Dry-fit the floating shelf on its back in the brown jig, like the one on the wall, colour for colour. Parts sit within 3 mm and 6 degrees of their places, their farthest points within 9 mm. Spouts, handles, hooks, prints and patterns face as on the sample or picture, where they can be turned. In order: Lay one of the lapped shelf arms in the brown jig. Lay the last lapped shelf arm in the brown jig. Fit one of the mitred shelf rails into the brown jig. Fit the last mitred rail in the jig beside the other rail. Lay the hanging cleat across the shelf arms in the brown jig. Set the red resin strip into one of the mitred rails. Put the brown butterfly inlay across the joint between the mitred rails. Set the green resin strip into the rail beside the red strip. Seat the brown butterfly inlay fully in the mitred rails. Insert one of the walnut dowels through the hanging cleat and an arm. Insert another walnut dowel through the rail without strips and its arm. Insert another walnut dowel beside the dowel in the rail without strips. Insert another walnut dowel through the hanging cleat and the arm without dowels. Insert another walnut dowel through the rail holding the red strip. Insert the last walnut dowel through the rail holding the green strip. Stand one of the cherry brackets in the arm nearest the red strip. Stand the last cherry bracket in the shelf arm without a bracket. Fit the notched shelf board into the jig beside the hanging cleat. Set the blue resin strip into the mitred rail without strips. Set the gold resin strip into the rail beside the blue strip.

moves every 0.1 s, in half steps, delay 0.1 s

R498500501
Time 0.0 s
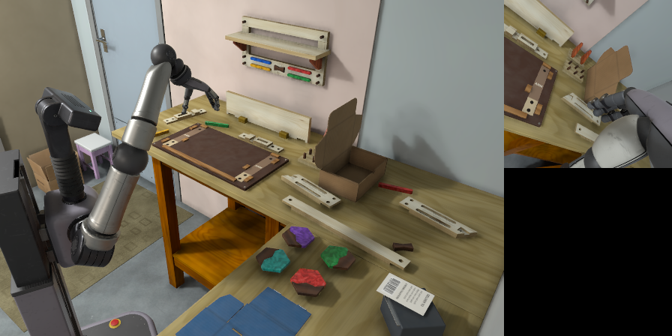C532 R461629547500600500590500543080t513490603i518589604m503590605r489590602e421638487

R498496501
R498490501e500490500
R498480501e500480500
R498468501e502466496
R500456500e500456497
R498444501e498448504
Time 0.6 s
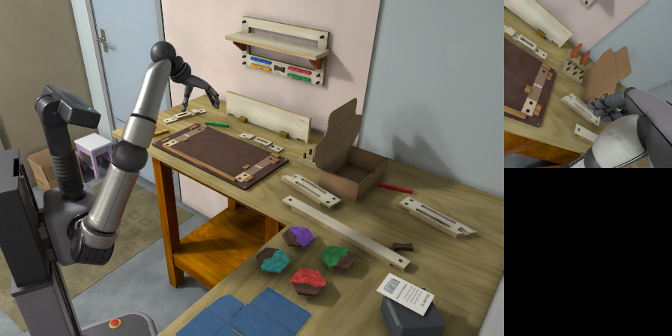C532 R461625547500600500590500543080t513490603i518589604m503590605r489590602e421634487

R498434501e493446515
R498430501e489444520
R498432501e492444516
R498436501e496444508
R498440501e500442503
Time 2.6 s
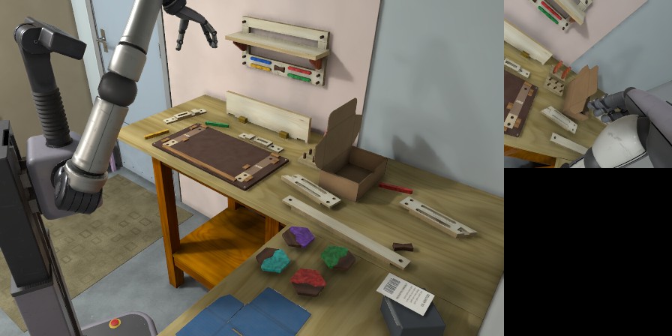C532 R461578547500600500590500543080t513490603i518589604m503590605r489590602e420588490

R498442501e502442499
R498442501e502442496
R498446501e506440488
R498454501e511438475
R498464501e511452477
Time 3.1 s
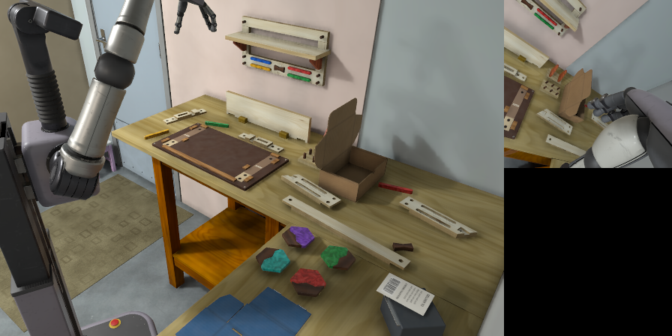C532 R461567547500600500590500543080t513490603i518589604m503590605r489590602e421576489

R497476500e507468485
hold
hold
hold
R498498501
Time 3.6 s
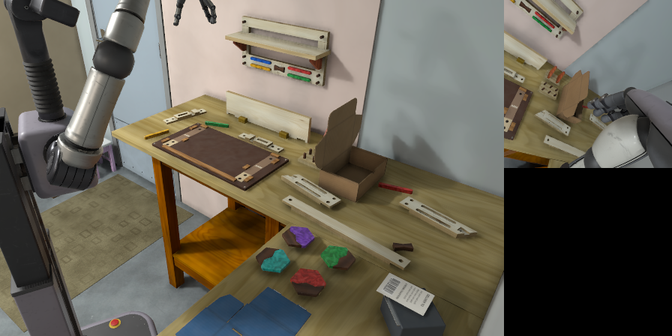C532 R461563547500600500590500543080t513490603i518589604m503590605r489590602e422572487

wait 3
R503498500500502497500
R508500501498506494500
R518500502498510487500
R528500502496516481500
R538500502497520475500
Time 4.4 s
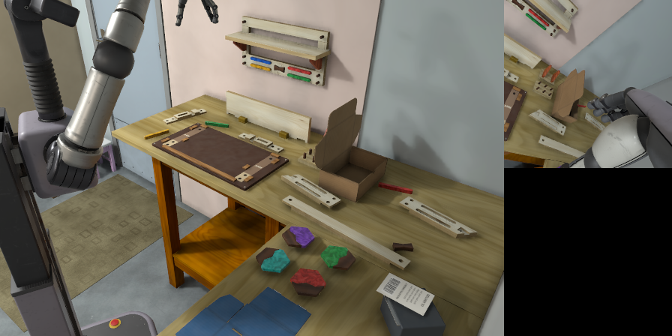C532 R463563547504600499592497540080t513490603i518589604m503590605r489590602e421572487

R547498501497524468500e506502498
R556494502495528459500e509506499
R562490500496530449500e510504497
R566482503496528442500e509504496
R567476504494526433500e509504496
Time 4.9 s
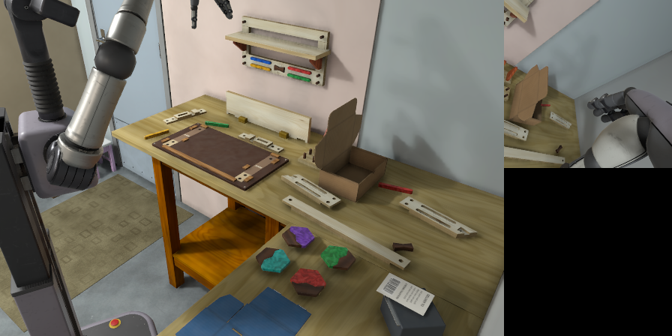C532 R475563547529596493594474523080t513490603i518589604m503590605r489590602e422573487

R563468509492522427500e511504495
R558460516492516420500e511504495
R546454526490508414500e511504495
R533450540487500409500e513504494
R515450556483490407500e514506495
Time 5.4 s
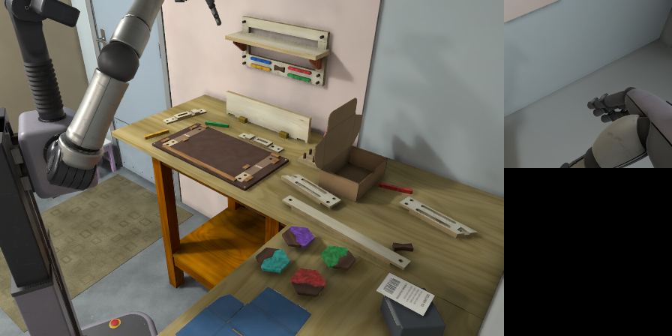C532 R489554549575563482566426516080t513490603i518589604m503590605r489590602e425574486

R495458572477478406500e514506495
R475470589473466406500e514506492
R459488601468456410500e516508491
R446508604467450416500e520508491
R438532603466446424500e524512488
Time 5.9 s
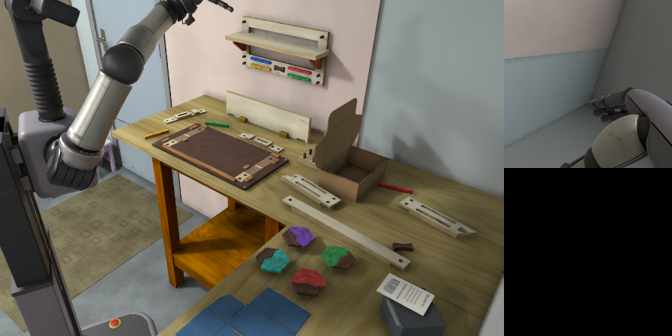C532 R486546567600504496505408539080t513490603i518589604m503590605r489590602e428575485

R430556601461440432500e526514489
R420584598454436439500
R411614593449432448500
R411652585439428460500
R422698573426424479500
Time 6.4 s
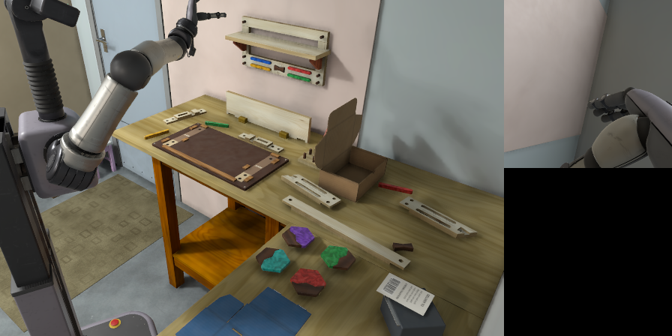C532 R470562588585471543450432554080t513490603i518589604m503590605r489590602e433578482

R440746550408428499500e537524476
R457784518396438515500e538526473
R475806479386452527500e539528472
R505792445389476540500
R543744423400506556500
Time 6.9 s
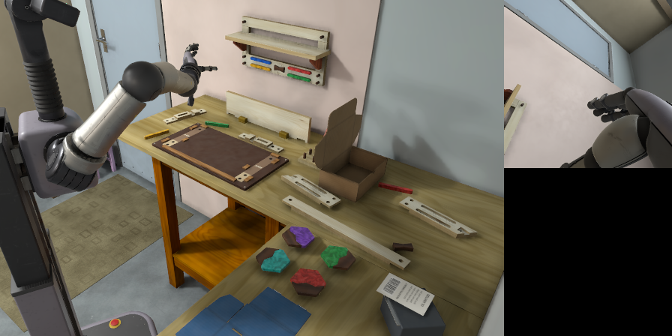C532 R462618592559522578430466563080t513490603i518589604m503590605r489590602e440583477

R573680416415534567500
R582630415431552576500
R573596416441556576500
R554576417450556578500
R535564421456550573500
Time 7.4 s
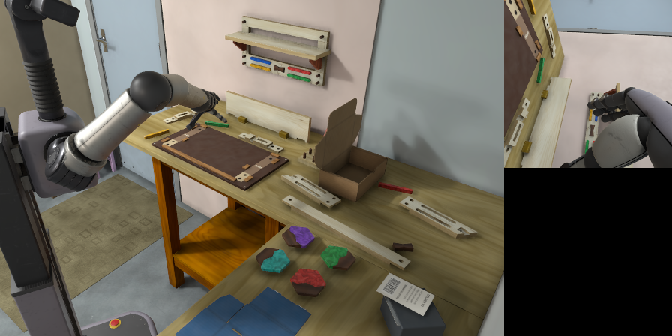C532 R476648574549579537468477592080t513490603i518589604m503590605r489590602e444587472

R517552427463544568500e506508488
R505540435467538560500
R495530445472530554500
R491520453478526548500
R489516461482520540500
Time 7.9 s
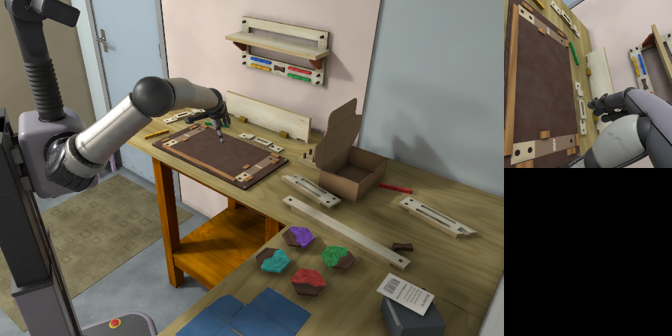C532 R476658560516598508500492600080t513490603i518589604m503590605r489590602e446589470

R489510471486516532500
R491506480489512523500
R492502489493506515500
hold
hold
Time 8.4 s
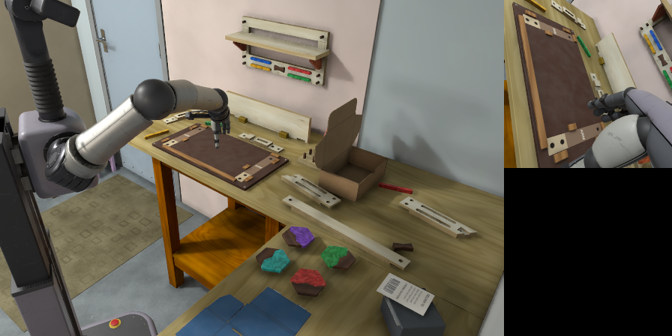C532 R474659556500600500508500600080t513490603i518589604m503590605r489590602e446589469

hold
hold
hold
hold
R497498502
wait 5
Ri501500500r500489501
Rm501500500r500467495
Ri502500500m502500500r501448474
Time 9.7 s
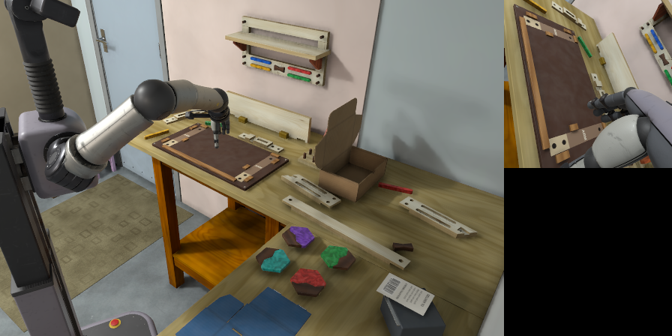C532 R474659556500600500508500600080t513490603i518589604m503590605r490584603e446589469

Rr502456459
Rr502478459
Rr501495476
Rr500501492
Rr500500498
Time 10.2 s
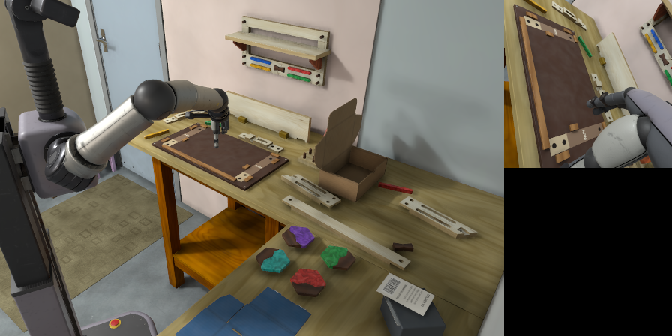C532 R474659556500600500508500600080t513489603i520589604m505590605r492534557e446589469

Rr500500499 B501503503
B505510511
B509519521
B513527530
B517536539
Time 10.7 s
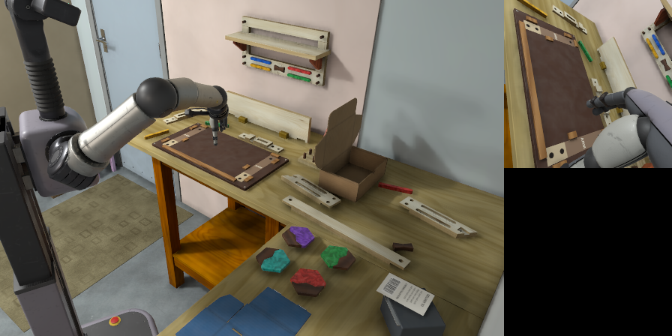C532 R472659563500600501505499600080t513489603i520589604m505590605r491534556e447589476

B520543547
B522549553
B524554559
R496498501 B526559563
B527562567
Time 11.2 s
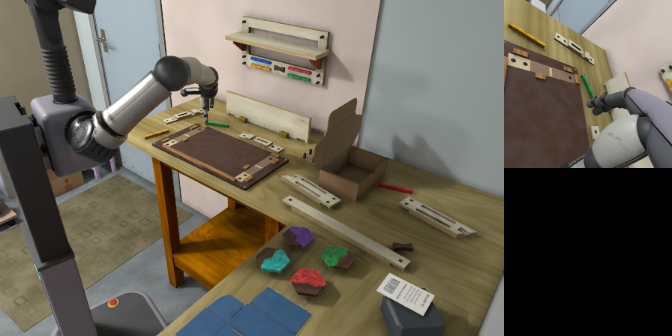C532 R454659616500600500484500599080t513489603i520589604m505590605r491534556e446589531

B527563568
B527562568
B526561566
B525558563
B524554559
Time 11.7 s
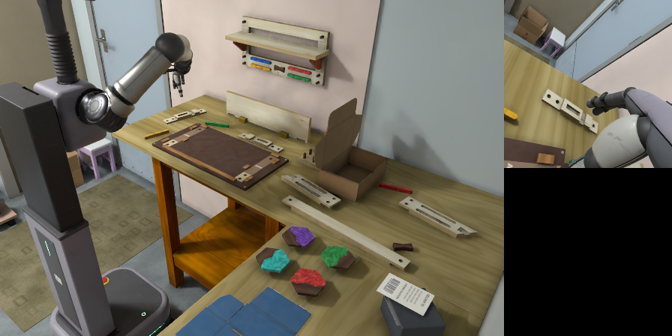C532 R417659673500600500460500591080t513489603i520589604m505590605r491534556e431589588

B522549554
B520543547
B516535539
B513527530
B509519521
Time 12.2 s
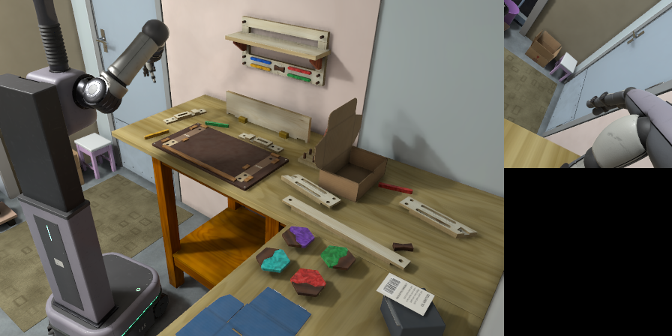C532 R382659707500600500444500583080t513489603i520589604m505590605r491534556e414589623

B505510511
hold
hold
hold
hold
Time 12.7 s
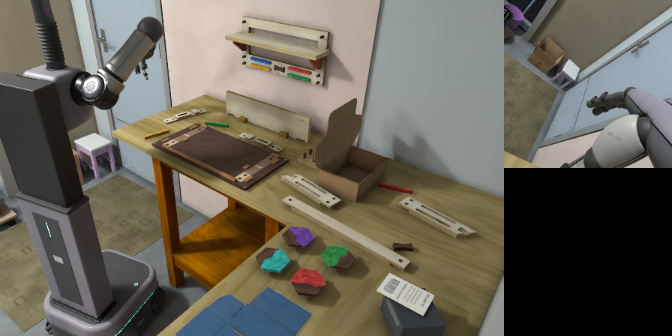C532 R376659711500600500441500581080t513489603i520589604m505590605r491534556e411589627

hold
R514512502t500504501i500494501m500496500
R536528502t500510501i500492501m500489500
R568554506500498500500m500495500
R592574508i500496500m500495500
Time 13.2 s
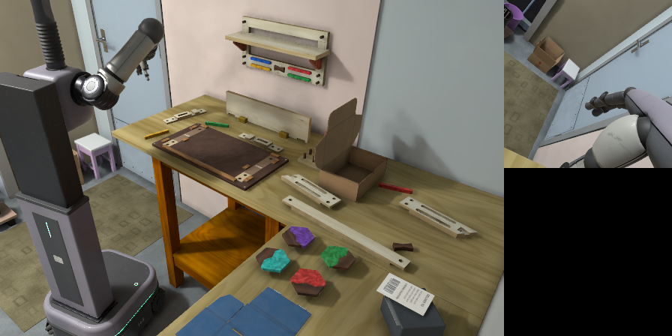C532 R379662711500600500441500581074t513496604i520582605m505583605r491534556e414592627

R612590509t500504501i500497500m500498500
R622598509499498498500t500514501i500492501m500491500r500500498
R626602509499496498500t499500500i500499500m500498500r501500500
R626604509t500497499i500501500r500500501
R621602508r500500501
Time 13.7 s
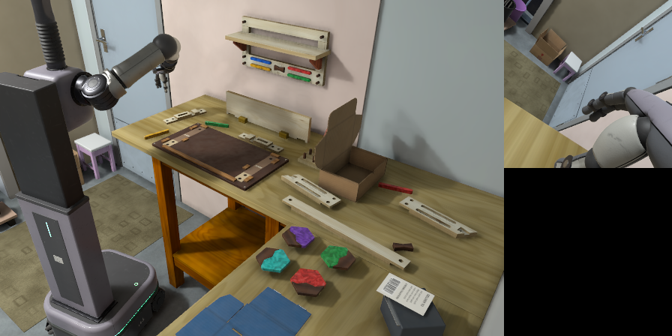C532 R399677713500600500440500580057t513506605i520576606m505577605r492534555e423606628

R609596506502498499500
R583582503502498499500
R556566499
R529542499
R512522499
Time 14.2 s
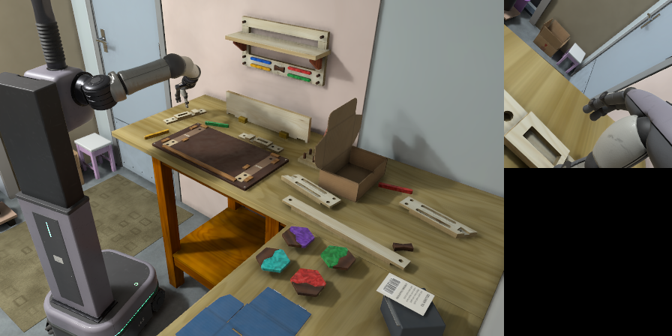C532 R420696714500600500438500579066t513500604i520579606m505579605r492534556e427623630

hold
hold
hold
R499502498t500506500i500497500m500496500
R499508496i500496500m500495500
R501516494t500506500m500495500
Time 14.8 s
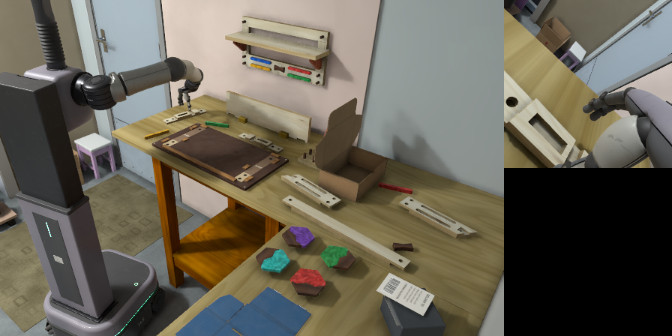C532 R422699714500600500438500579062t513502604i520577606m505577605r492534556e427626630

R500522493t500506500i500496500m500495500
R500534493t500505500i500496500m500495500
R499542496t500505500m500495500
R499542498t500505500i500496500m500495500
R497534500500498500500t500505500i500496500m500495500
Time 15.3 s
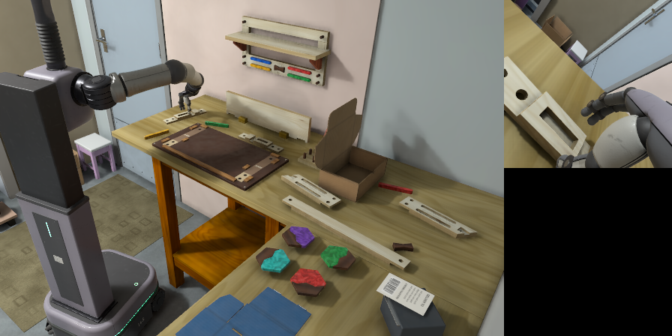C532 R422705713500600500438500579048t513510604i520572606m505569605r492534556e427630631

R497520500i500496500m500495500
Rt500504500i500496500m500495500
Ri500495500m500495500
Rt500499500i500495500m501500500
Ri500494500
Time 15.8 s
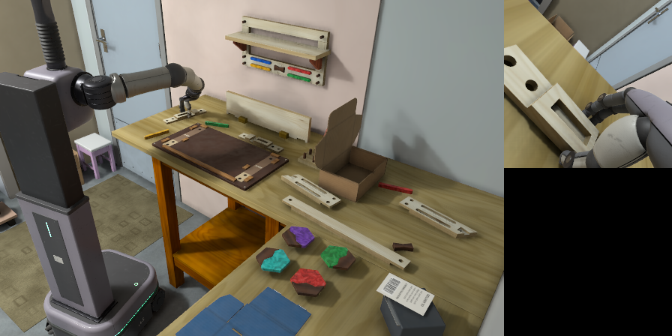C532 R422709713500600500438500578038t513514604i520565606m505564606r492534556e427632632

Rt500503500i500498500m500497500
Rt501513498i500496499m499493498r500500498
Rt502522496i499492498m499490497
Rt502523495i499490498m499490497r500500497
Rt502523495i499490498m500489497
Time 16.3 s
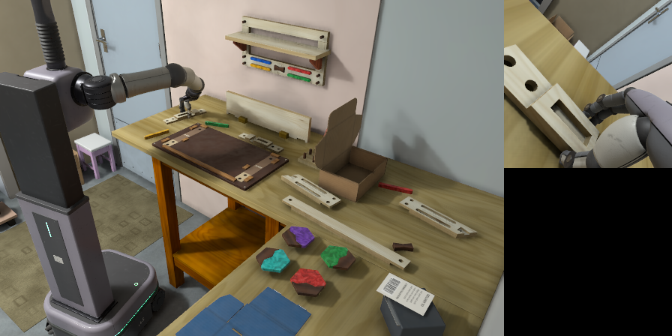C532 R422709713500600500438500578036t513515604i520563605m505563605r492534554e427632632

R497494500i499489498r500500498
R497480500r500500498
R497462495r500500498
R500446473498498497500
R504442443495494496500r500500498
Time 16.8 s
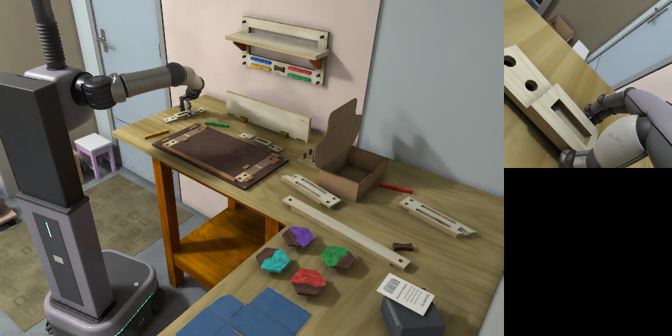C532 R422706713500600500438500578035t513515605i520563605m506563605r492534551e428628630

R510452407494490495500
R513466380491486494500
R516478361490484493500t501522495r500501498
R515484352489484491500e537466383
R514488348489482491500
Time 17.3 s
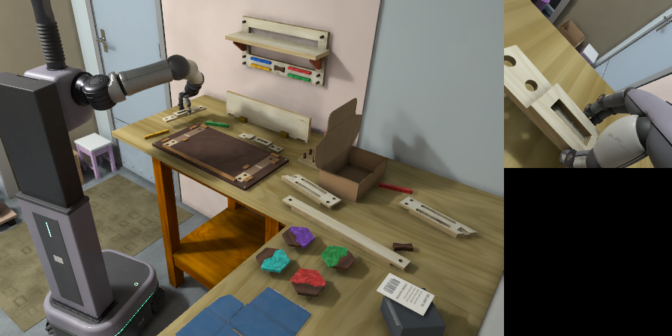C532 R425699696504600496433506574035t513515605i520563605m506563605r492534549e434619617

R514490348489482491500
R513492353489484491500t501522494i499490498r500501499
R511498367490486493500
R508510397491488494500
R503520429492490496500
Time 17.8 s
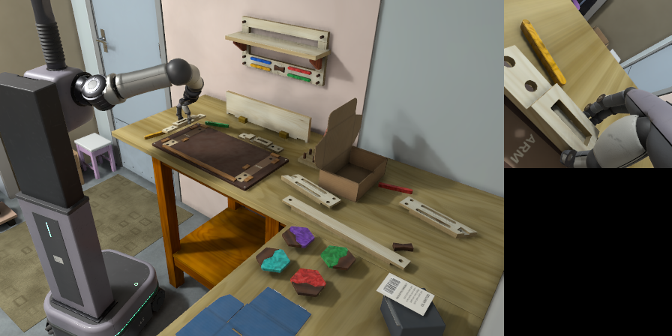C532 R428697666511599490426515566035t512515604i520563605m506563605r492536547e439616592

R501518460
hold
R498504494
hold
hold
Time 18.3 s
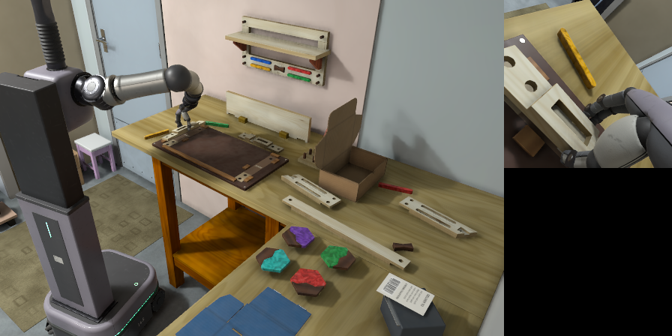C532 R429700657513598487424518562035t512515604i520563605m506563605r492536547e439618585

hold
R498506501
R498512501500502500500
R498518501
R497520500
R497520500
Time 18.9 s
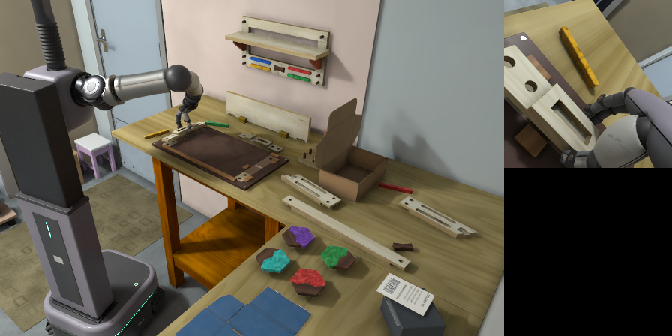C532 R429702657513598487424518562035t512515604i520563605m506563605r492536547e439618586

R498518501500502500500
R498512504
R497506507
R496502508t503522495
R497500510503500500500
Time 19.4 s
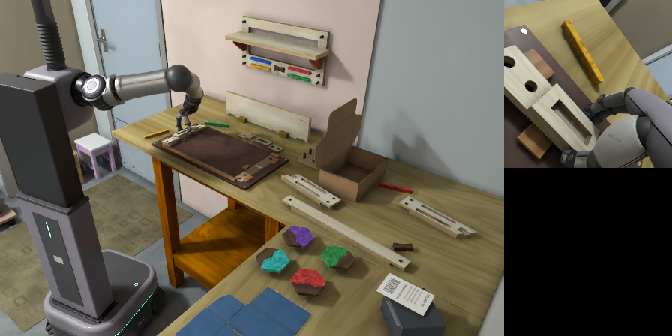C532 R429705657513598487425518563035t512515604i520563605m506563605r492536547e439619588

R499500506509500506500
R501502502515500514500
R504504499519500521500
R505506497522500524500
R504506495
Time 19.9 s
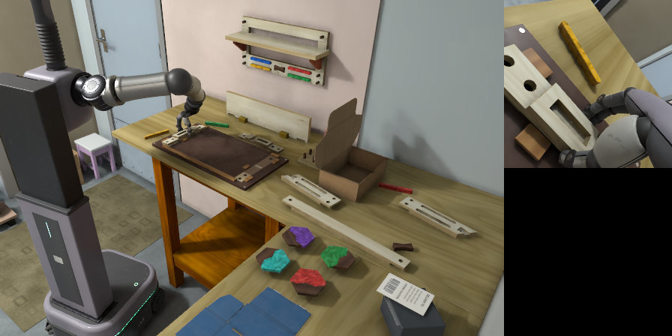C532 R429706658505600494423508564035t513514604i520562605m506562605r492536547e440624584

R503506493510502510500
hold
hold
hold
hold
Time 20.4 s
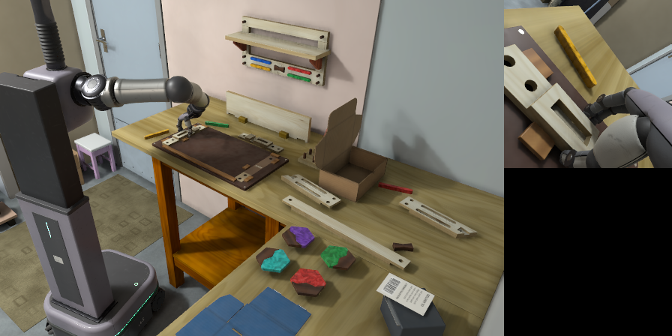C532 R429706657499600500423499564035t513515604i520562605m506562605r492536547e440626581

R499506498t501512498i500495499m500494498
Rt500499500i500499500m500499500
Rt500498500i500501500m500501500
R499500498t500497500i500502500m500502500
R499482498t500497500i500504500m500504500
R503462498t500492500i500508500m500508500r500499502
R518442497500510500500t500487500i500514500m500514500r500499504
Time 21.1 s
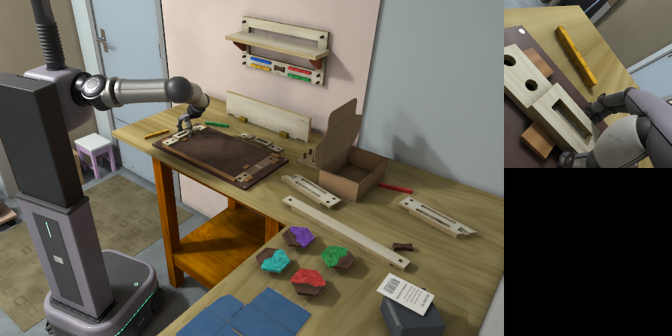C532 R430705657499600500424499565042t513511604i520566605m506566605r492536547e440626580

R540434494500524500500t500489500r500499505
R578446489500544500500i500507500m499507500r500499505
R614464485500564500500t500498500r500499504
R638482483500576500500r500499503
R648492481500582500500r500500502
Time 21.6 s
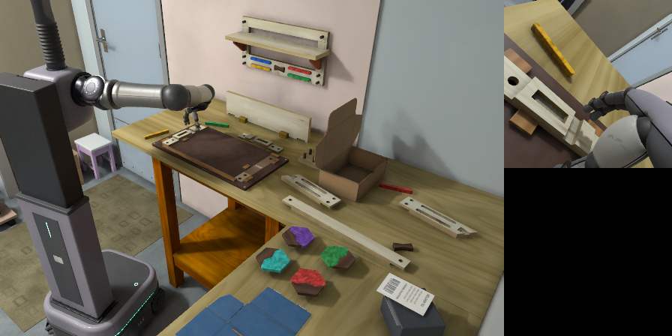C532 R443695655499600501442499581067t512499604i520579605m505579605r492534554e438633569

R651496481499584498500
R653496480499586498500r500500501
R653496480499586498500
R654494482499586498500
R654494482499586498500
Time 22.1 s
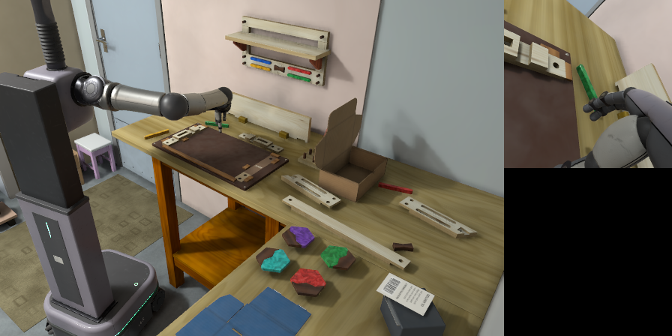C532 R470695651499600500490500600067t512499604i520579605m505579605r492534555e437635567

R654494482500584497500
R651496481500582497500
R642498483499578496500
R613508491499562496500
R579514498500544497500
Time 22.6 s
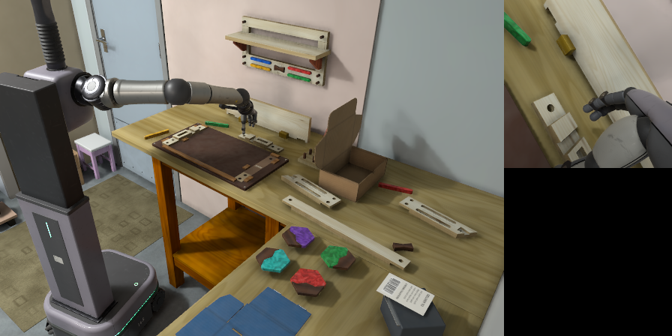C532 R503695646499600500551500586067t512499604i520579605m505579605r492534555e440625582

R543514502500526497500
R520510501
hold
hold
hold
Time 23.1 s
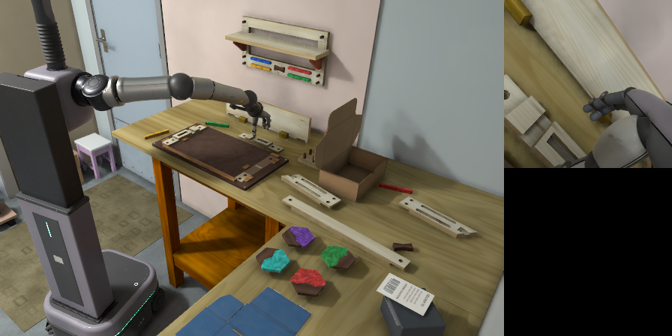C532 R511697646500600500563500578067t512499604i520579605m505579605r492534555e440626588

R496498501
hold
hold
R496504498t500504500i500496500m500496500
R496512498t500505500m500495500
R495520496t500505500i500496500
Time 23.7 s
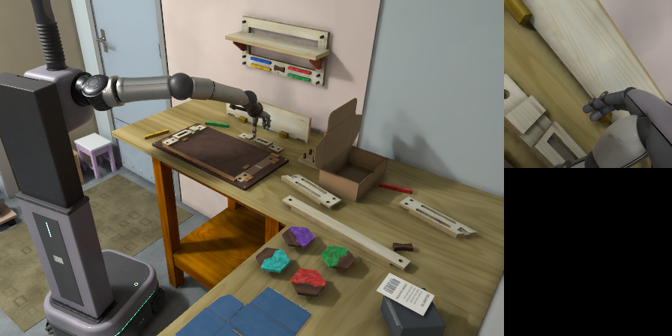C532 R511698646500600500563500578061t512502605i520576605m505576605r492534555e440626588

R495526496498502501500t500505500i500496500m500495500
R495536496t500505500i500496500m500495500
R496544498t500505500i500496500m500495500
R496544501t500504500i500495500m500495500
R497536500t500504500i500495500m500495500
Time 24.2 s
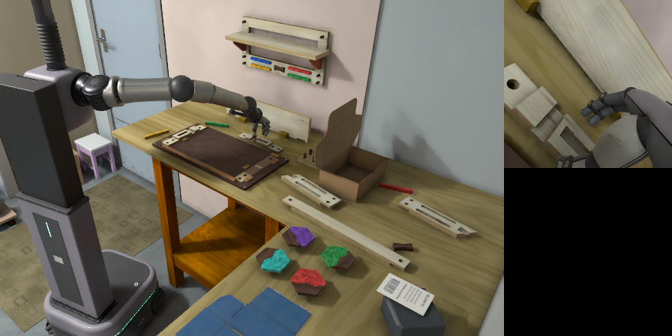C532 R511705645500600499564501577048t513509605i520571605m505569605r492534555e441630590

Rt500504500i500495500m500495500
Rt500504500i500495500m500495500
Rt500504500i500495500m500495500
Rt500504500i500495500m500497500
Rt500499500i500495500m500500499
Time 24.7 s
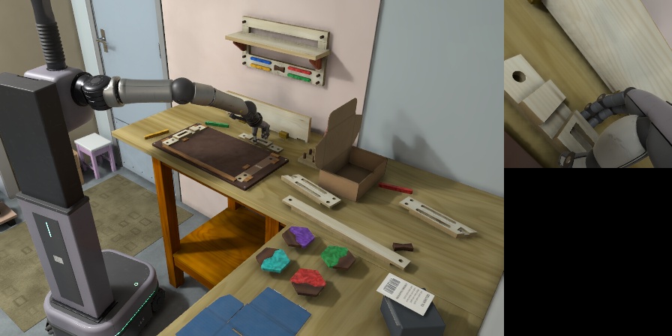C532 R511708646500600500564501577038t513512605i520563606m505563606r492534555e441631591

Rt500504500i500498500m500497499
Rt501513498i499495499m500493498r500500498
Rt502521496i499492498m500490498
Rt502523495i499490498m500490497r500500497
Rt502523495i499489498m500488497
Rr500500498
